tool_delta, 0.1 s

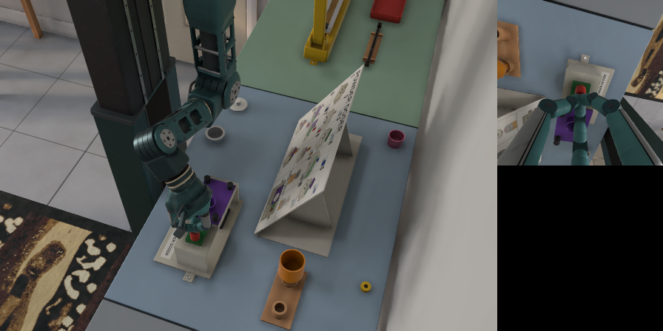R -122 1002 620, 1 100 0, -80 0 60, 0, tips 0 -5 152, 5 3 152, -5 3 152. Base. Camera 1159, 0 78 62, 100 0 0

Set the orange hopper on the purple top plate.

R494489491502500500500t500490497i501501494m497502495 B500500500
